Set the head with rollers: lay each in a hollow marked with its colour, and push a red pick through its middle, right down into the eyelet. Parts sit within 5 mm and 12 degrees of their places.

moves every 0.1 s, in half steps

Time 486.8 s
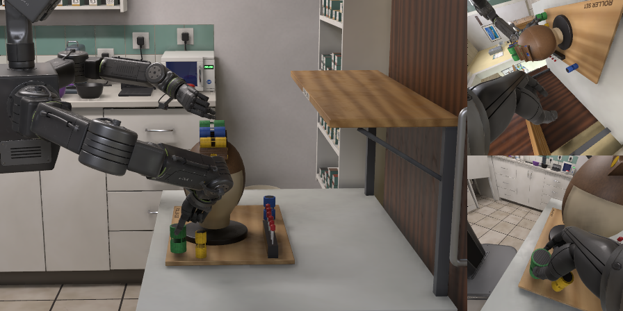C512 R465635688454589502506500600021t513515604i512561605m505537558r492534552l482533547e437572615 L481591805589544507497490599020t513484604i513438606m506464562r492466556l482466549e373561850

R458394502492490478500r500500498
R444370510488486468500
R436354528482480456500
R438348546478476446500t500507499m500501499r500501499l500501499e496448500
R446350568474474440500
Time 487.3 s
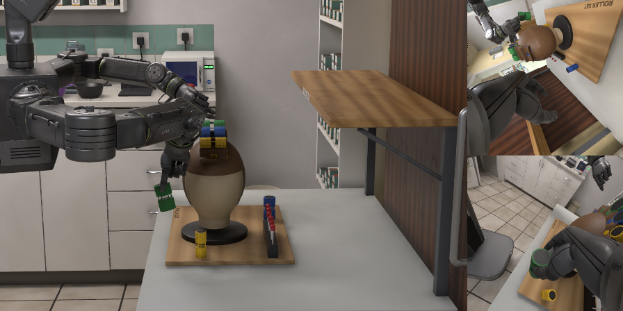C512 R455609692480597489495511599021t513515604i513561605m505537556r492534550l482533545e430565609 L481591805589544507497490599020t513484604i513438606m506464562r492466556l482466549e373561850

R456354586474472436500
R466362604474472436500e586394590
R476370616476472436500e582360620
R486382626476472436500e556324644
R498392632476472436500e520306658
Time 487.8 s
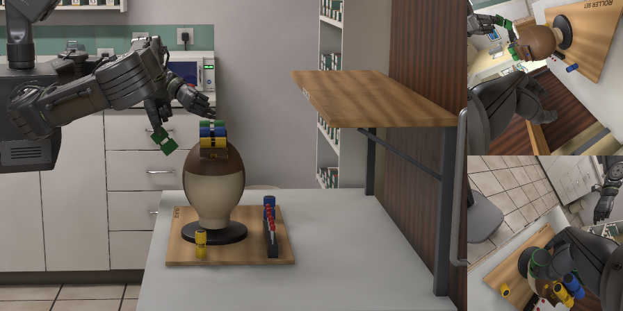C512 R452582713527592472486533593022t512516604i513561605m505538555r492535550l482534545e444542627 L481591805589544507497490599020t513484604i513438606m506464562r492466556l482466549e373561850

R512404636476474436500e486310670
R526418638476474434500e470340674
R548444634476472434500e474388668
R568472622476472434500e484434654
R588512592476472436500e500474624
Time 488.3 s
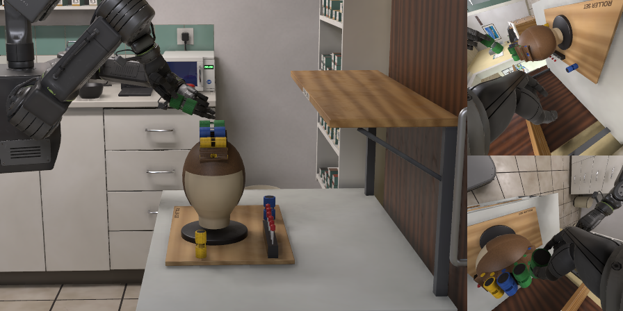C512 R461569740569564466490555583022t512516604i513561605m505538555r492535550l482534545e441512661 L480591806589544507497490599020t513484604i513438606m506464562r492466556l482466549e373561850

R596546556478472440500e512500592
R586570516480476448500
R568576490486480460500
R540564480492486474500
R520544480496492486500
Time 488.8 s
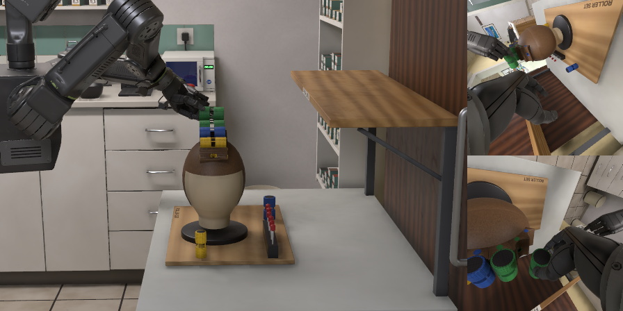C512 R476580743589536471497566575022t512516604i513561605m505538555r492535550l482534545e444514673 L481591805589544507497490599020t513484604i513438606m506464562r492466556l482466549e373561850

R506524486
R502512492
hold
hold
hold
hold
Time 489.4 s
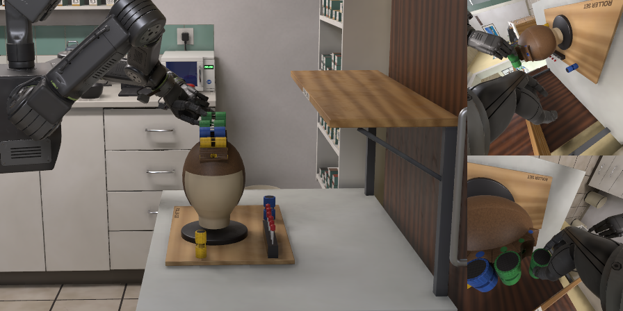C512 R477582742589535472497567575022t512516604i513561605m505538555r492535550l482534545e445515673 L481591805589544507497490599020t513484604i513438606m506464562r492466556l482466549e373561850

hold
hold
R498498496
R498498494
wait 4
R496506494
R494512492500498498500
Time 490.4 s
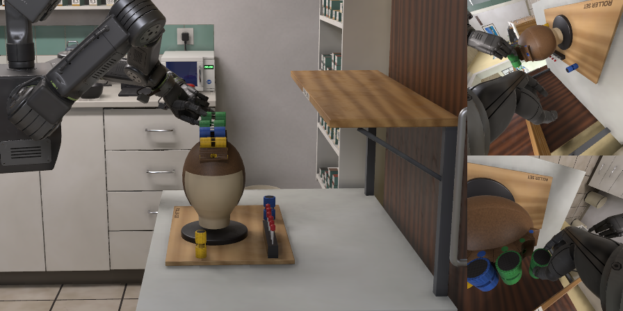C512 R477582742589535472497567575022t512516604i513561605m505538555r492535550l482534545e445515672 L481591805589544507497490599020t513484604i513438606m506464562r492466556l482466549e373561850

R494522486500496498500
R494526484500496498500
R496524486
R496518488
R498510492
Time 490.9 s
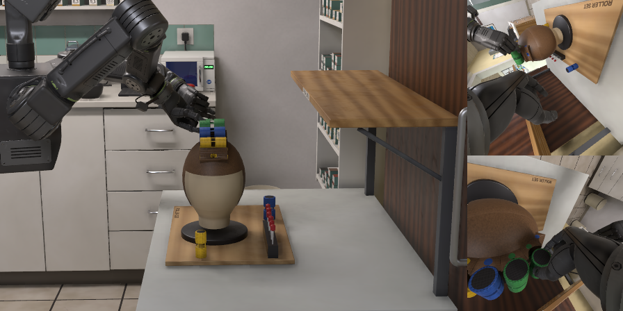C512 R476587740590534474497567574022t512516604i513561605m505538555r492535550l482534545e447517672 L481591805589544507497490599020t513484604i513438606m506464562r492466556l482466549e373561850

hold
hold
hold
R498500496t500503500i500497500
Rt500501500i500499500
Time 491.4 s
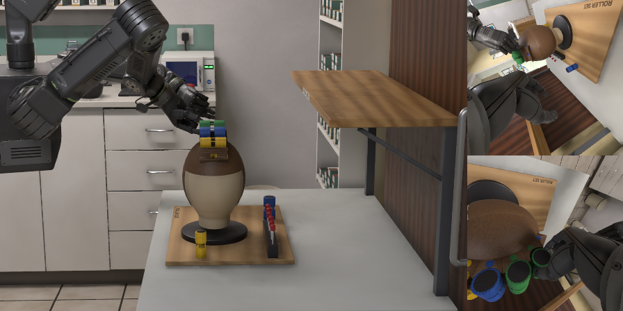C512 R476587739590534474497567574022t512515604i513562605m505538555r492535550l482534545e447517672 L481591805589544507497490599020t513484604i513438606m506464562r492466556l482466549e373561850

Rt500499500i500501500
Rt500498500i500502500
hold
R498496498
R498488504i500502500
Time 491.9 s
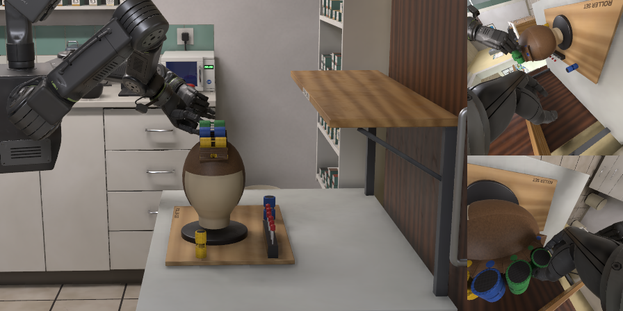C512 R476587739590534474497567574025t512513604i512563605m505538555r492535550l482534545e447517672 L481591805589544507497490599020t513484604i513438606m506464562r492466556l482466549e373561850

R498478512t500501500
R498470518m500500502r500500501l500500501e488486510
R498468520m500499504r500500502l500500502e486484512
R498474514t500499500m500499504l500500503
Rt500499500m500499504
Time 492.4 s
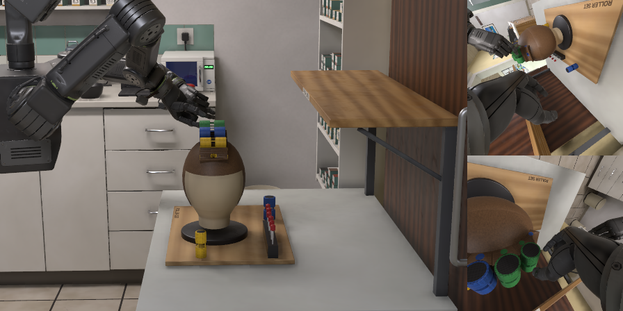C512 R476583743590534474497567574025t512514604i512565605m505537559r492535551l482534547e445515673 L481591806589544507497490599020t513484604i513438606m506464562r492466556l482466549e373562850

Rm500500503r499500502
Rl500500501
Rl500500501
Rm500500501r500500502
R500494500 L498502494498498502500t500505500i500495500
R500484502l500499501 L498508488494496506500
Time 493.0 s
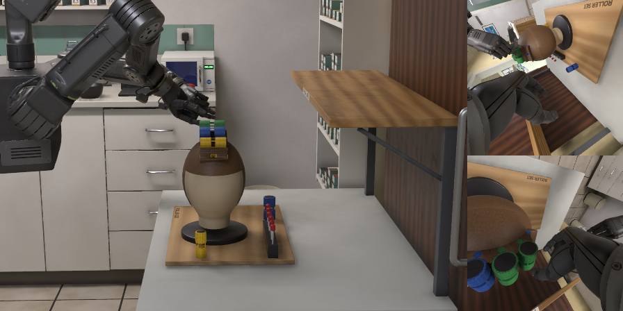C512 R476582743590534474497567574025t512513604i512565605m505537562r491535554l482534549e445514673 L481591805589544507497490599022t513485604i513437606m506464562r492466556l482466549e373562850

R508466496r500499501 L500520474484488512500
R518444484 L502534460472480520500
R526434466 L506544448464474526500
R530436446 L508546442462474528500e550458482
R530444432 L510544438462474526500
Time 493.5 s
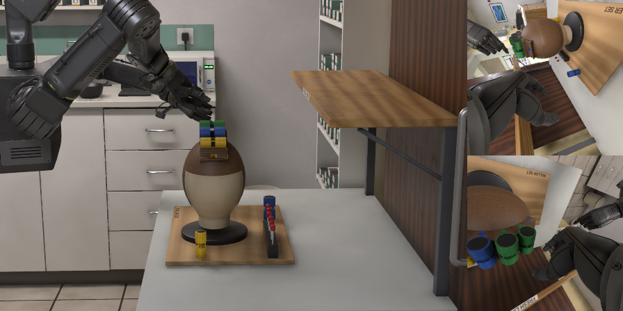C512 R480572740590534474496567574025t512513604i512565605m505537562r491534555l482533550e442513666 L481598799581557509484507599028t513489604i513433606m506464562r492466556l482466549e378558849

R532452418 L510542434460474528500
R532462390e476518384 L516540428456470532500
R534472362e470536358 L526536424450464538500
R530482340e470570336 L540526420446458542500
R522492330 L552512416444456544500
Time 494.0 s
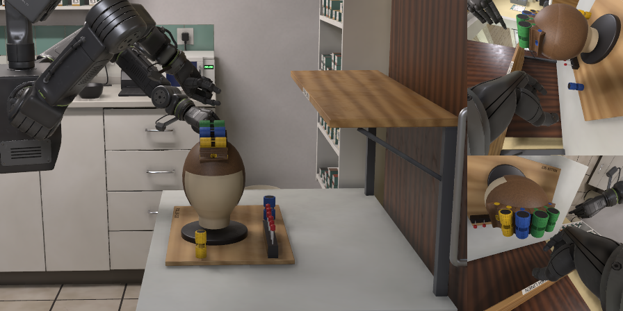C512 R487565717590534474496566575025t512513604i512565605m505537562r491534555l482533550e438518641 L486607784564576503460531586028t513489604i513433606m506464562r492466556l482466549e397536834

R514500328 L560496416442456544500
R506506330 L568482418442458544500
R500510330e432650364 L574468426442458544500
R492516332e424670380 L580462432440458544500
R486520330 L586464442440458542500
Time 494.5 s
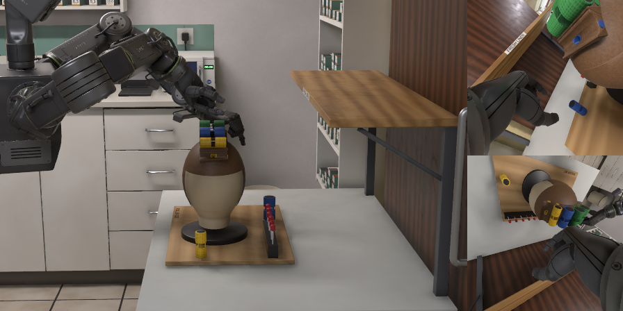C512 R489565683591534475496566575025t512513604i512565605m505537562r491534555l482533550e426545610 L499605768539591485426541554028t513489604i513433606m506464562r492466556l482466549e411534820

R482524328 L588476450440458542500
R474526330e392658448 L584502460440458542500
R470526334e382634466 L576530472440458542500e556576462
R466526344498502500500e378598478 L562562482440458542500e550598476
R466522362e386562486 L548586494442456542500e542610486
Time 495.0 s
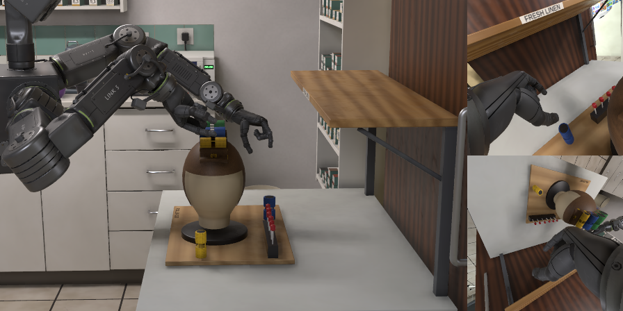C512 R485570653591534475496566575025t512513604i512565605m505537562r491534555l482533550e404576599 L514604758522588459407531518028t513489604i513433606m506464562r492466556l482466549e423544810

R472516396e410532492 L532602502444458540500e530618494
R480510430e436510496 L518606506448460538500e520620496
R488504462 L510600508456468530500e510608502
L504584508466476524500
L500560506480484514500
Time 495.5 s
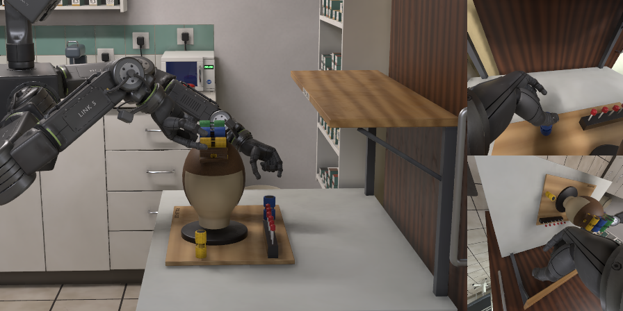C512 R481573635591534475496566575025t512513604i512565605m505537562r491534555l482533550e391580598 L520625757514572432401504484028t513489604i513433606m506464562r492466556l482466549e427566810

L498538504
hold
hold
hold
hold
hold
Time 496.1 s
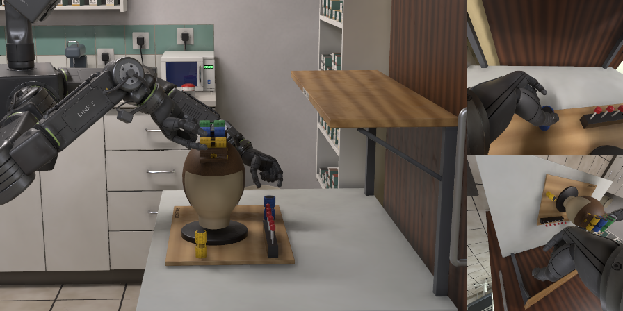C512 R481573635590534474496566575025t512513604i512565605m505537562r491534555l482533550e391580598 L520630757515570430402500480028t513489604i513433606m506464562r492466556l482466549e427570809

hold
R496498504 L496498502
hold
hold
R496496504
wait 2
R498498502
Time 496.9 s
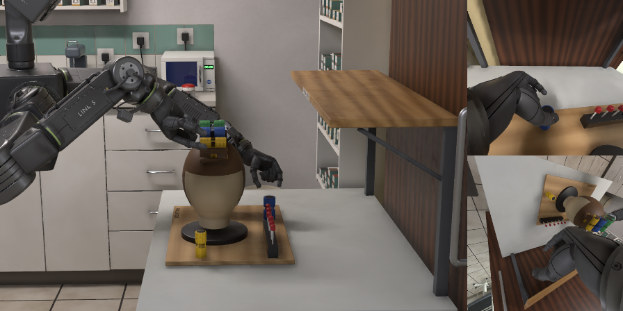C512 R481573635590534474497566575025t512513604i512565605m505537562r491534555l482533550e391580598 L520630757515570430402500480028t513489604i513433606m506464562r492466556l482466549e427570809

L498500502
L498508502
L498522502
L496538502
L496548502
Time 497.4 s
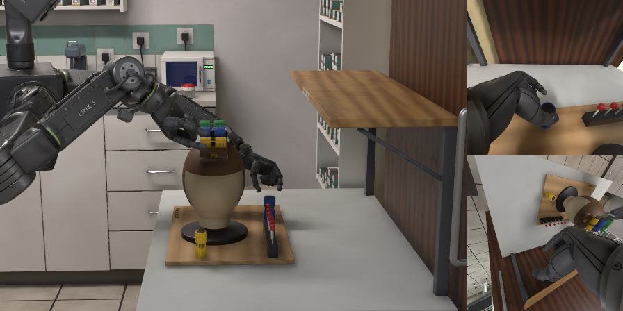C512 R481573635590534474496566575025t512513604i512565605m505537562r491534555l482533550e391580598 L520633758515570430402500480028t513489604i513433606m506464562r492466556l482466549e427573809

L496546502
L498536500
hold
L498508500
hold
